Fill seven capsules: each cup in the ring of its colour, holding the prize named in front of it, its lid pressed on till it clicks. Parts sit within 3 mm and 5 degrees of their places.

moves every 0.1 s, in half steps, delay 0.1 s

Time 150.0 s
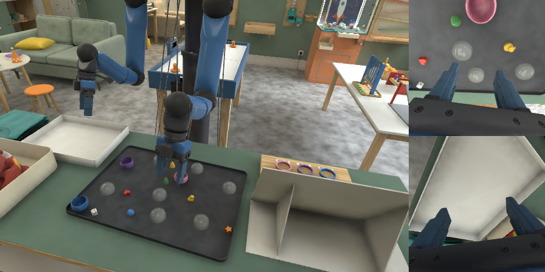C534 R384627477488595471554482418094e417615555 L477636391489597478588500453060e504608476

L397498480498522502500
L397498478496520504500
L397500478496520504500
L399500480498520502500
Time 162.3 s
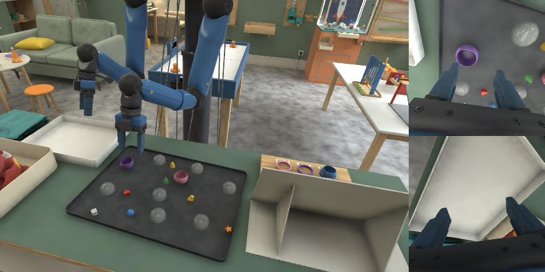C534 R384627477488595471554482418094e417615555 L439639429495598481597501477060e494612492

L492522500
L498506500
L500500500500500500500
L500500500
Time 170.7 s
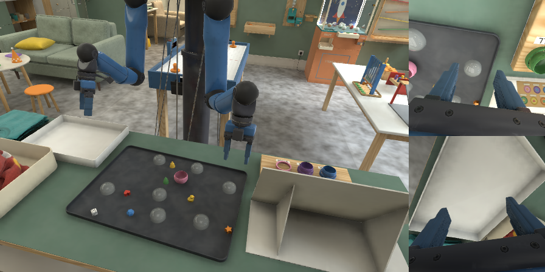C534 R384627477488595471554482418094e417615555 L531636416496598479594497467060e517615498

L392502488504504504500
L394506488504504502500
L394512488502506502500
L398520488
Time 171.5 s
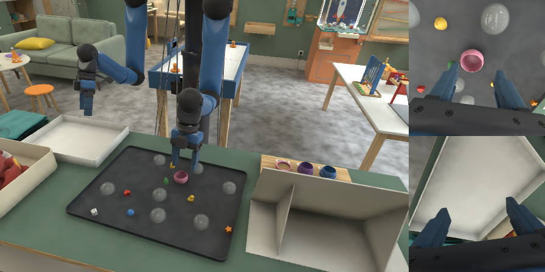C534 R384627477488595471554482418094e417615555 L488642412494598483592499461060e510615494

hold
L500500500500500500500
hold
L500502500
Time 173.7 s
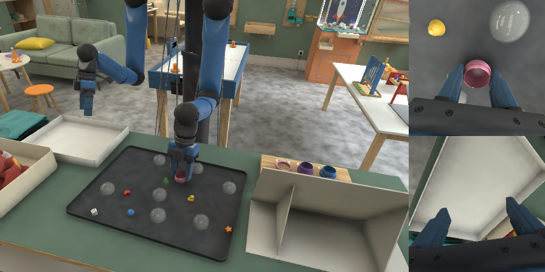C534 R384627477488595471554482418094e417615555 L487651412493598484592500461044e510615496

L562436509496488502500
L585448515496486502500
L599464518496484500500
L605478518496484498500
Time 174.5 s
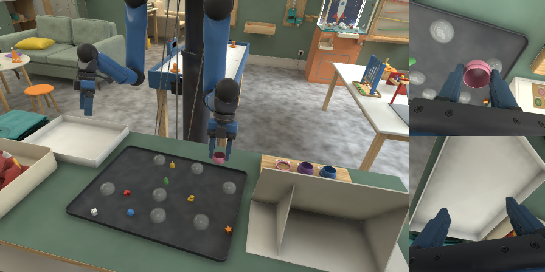C534 R384627477488595471554482418094e417615555 L522634418496597478598499480044e515616500

L609502518500480498500
L609502516500482496500
L609502516500482496500
L609502518500482498500
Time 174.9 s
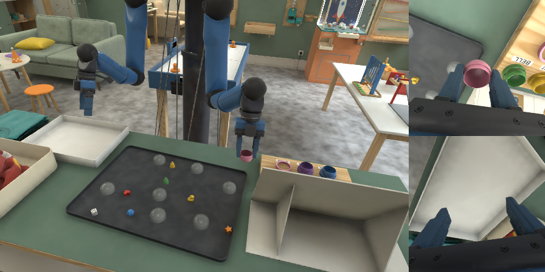C534 R384627477488595471554482418094e417615555 L545634422500597477600499493044e519616500

L609504518502482498500
L605506518502484498500
L599508515502486500500
L575512512506490502500
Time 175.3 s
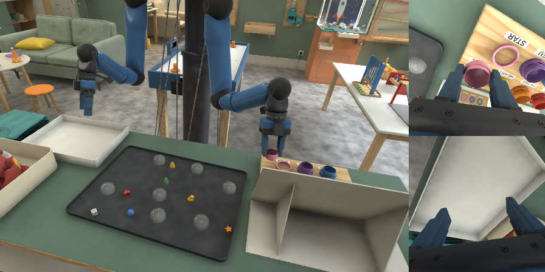C534 R384627477488595471554482418094e417615555 L569635426503598478600498506044e525615496

L550514509508492504500
L524508503506496502500
hold
L500500500
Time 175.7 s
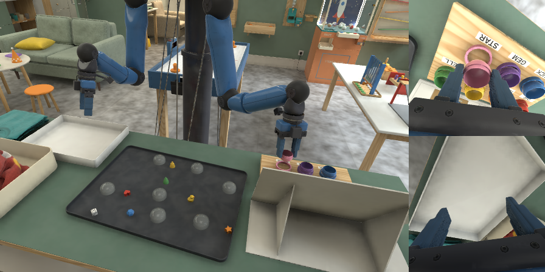C534 R384627477488595471554482418094e417615555 L581637428502598482599500512044e531613492

hold
L500504500
L500522500
L500540500
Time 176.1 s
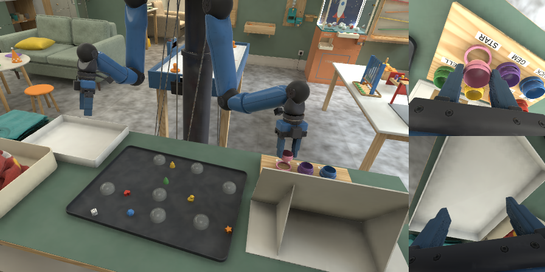C534 R384627477488595471554482418094e417615555 L581638428502598483599500512044e531613492

L500544500
L500536500500500500513
L500520502
hold
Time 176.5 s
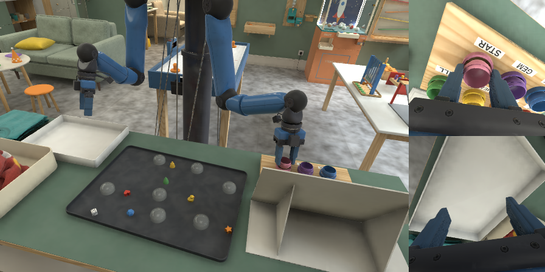C534 R384627477488595471554482418094e417615555 L581646428502599483599500512044e529614494

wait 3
L500500500
hold
hold
L500478500
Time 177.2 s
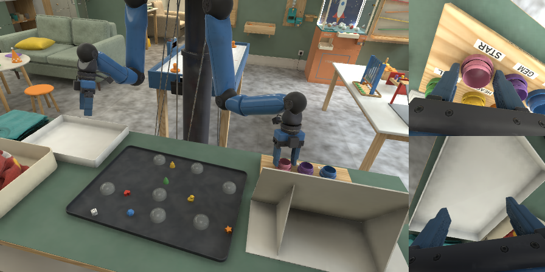C534 R384627477488595471554482418094e417615555 L581647428502598483599500512057e529614495

L496456498
L472454490498504500500
L443464481498510500470
L417476471500516500500
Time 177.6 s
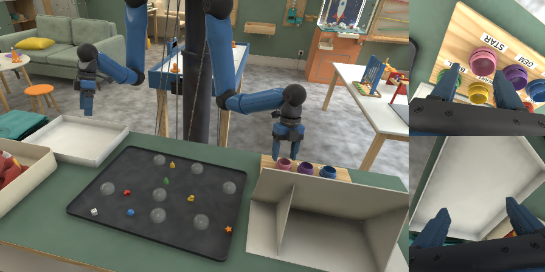C534 R384627477488595471554482418094e417615555 L577639426502598482600500510057e530613493

L402484467498518500500
L396492466498518500500
L396494464498518502500
L396496464496520502500
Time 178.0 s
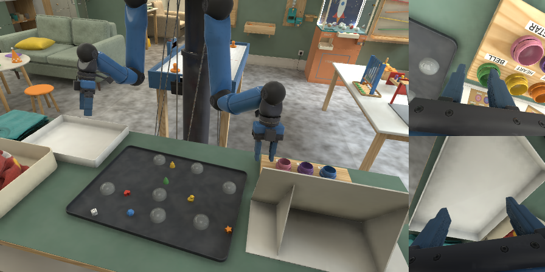C534 R384627477488595471554482418094e417615555 L555636419500598481600499496032e524614494

L396500464496522502500
L396500464498522502500
L396500462498522502500
L396500462496522502500
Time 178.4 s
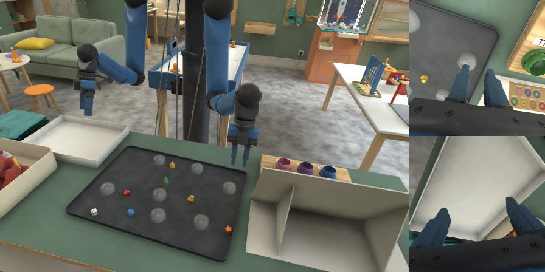C534 R384627477488595471554482418094e417615555 L532636411497598480598499480027e519614493

L396500464496522502500
L396498464496524504500
L396498462498524504500
L396500462498522502500
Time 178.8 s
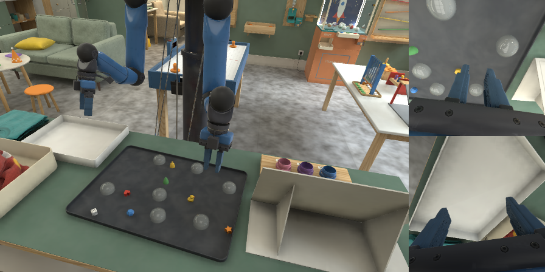C534 R384627477488595471554482418094e417615555 L510636403492597478593500464027e515614489

L394500462496524502500
L396500464496524504500
L396498464498522504500
L396498462498522502500
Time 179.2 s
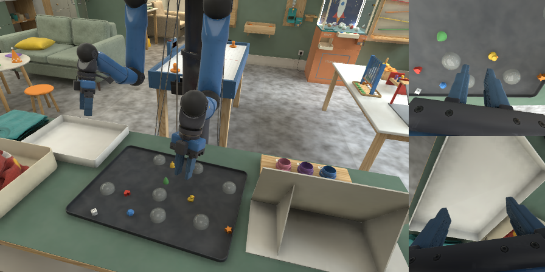C534 R384627477488595471554482418094e417615555 L487636395487597478586500448027e509611481

L396498462496522502500
L396500464496522504500
L396500464498522504500
L396500462498522504500
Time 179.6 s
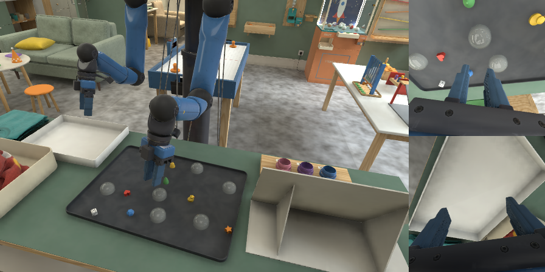C534 R384627477488595471554482418094e417615555 L464636387482596479576500435027e500606472

L396500462498522502500
L396504464498520502500
L398508464498518504500
L402518465498516504500
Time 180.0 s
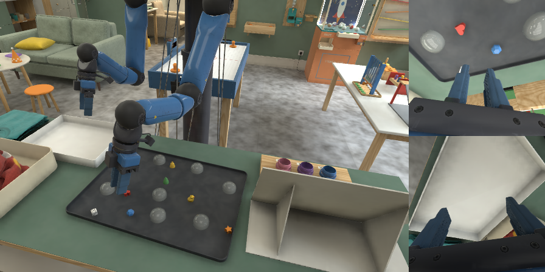C534 R384627477488595471554482418094e417615555 L441637379478596482565500424027e490597461

L412524467498516502500
L439528477498512502500
L467530488498508502500
L488520495498504502500
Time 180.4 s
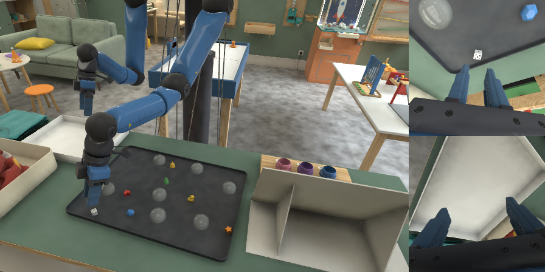C534 R384627477488595471554482418094e417615555 L424643373475595483556500417027e480585452

hold
L502498498
hold
L500502498
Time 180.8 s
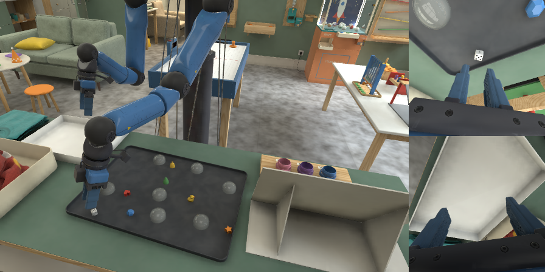C534 R384627477488595471554482418094e417615555 L424644373474595483555500417027e479584452

L500520498
L500536500500498500500
L500540502
L500532500
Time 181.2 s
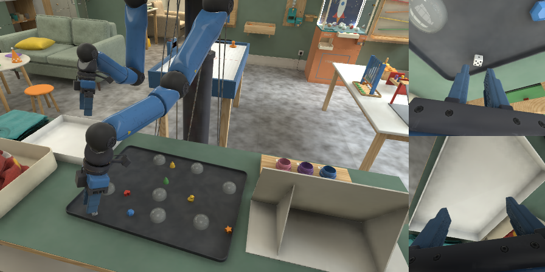C534 R384627477488595471554482418094e417615555 L423650372475595483556500417027e478583451

L500518500
hold
hold
L502498500500500500481
hold
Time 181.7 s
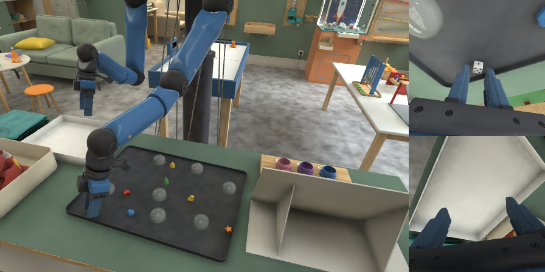C534 R384627477488595471554482418094e417615555 L423653372474595483556500417027e478582450

hold
L500500502
hold
hold
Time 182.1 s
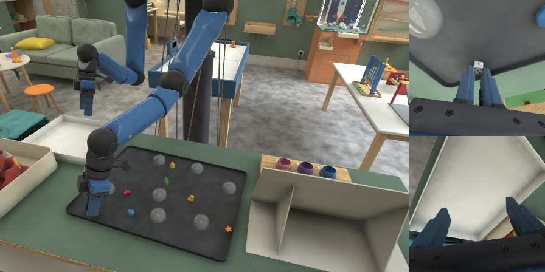C534 R384627477488595471554482418094e417615555 L424653372474595483556500417014e478582450

L500500500
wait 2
L502478500
L504452500
L516428503500496500500
